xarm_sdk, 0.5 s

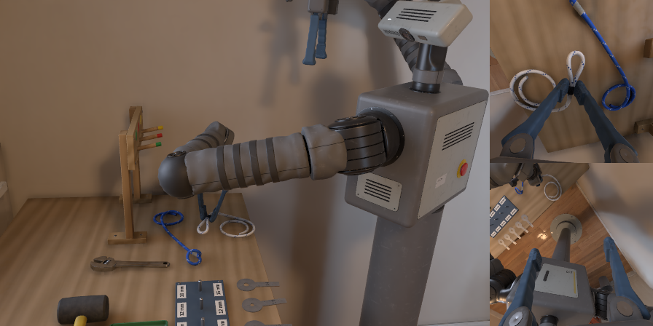R 340 0 537, 0 0 -100, 41 -91 0, 124. L 505 240 56, 5 8 -100, 84 54 8, 11. Camera -408 1001 704, 66 -66 -37, -69 -72 4
right.set_servo_cartesian([340.2, 0.2, 536.6, -180.0, 0.0, 24.3])
right.set_gripper_position(850)
left.set_servo_cartesian([505.0, 240.0, 56.0, 175.2, -2.4, 123.1])
left.set_gripper_position(77)

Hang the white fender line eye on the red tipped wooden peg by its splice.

right.set_servo_cartesian([340.2, 0.0, 536.6, -179.9, 0.0, 24.3])
left.set_servo_cartesian([561.0, 235.8, 131.3, 154.8, -22.9, 105.8])
left.set_gripper_position(43)
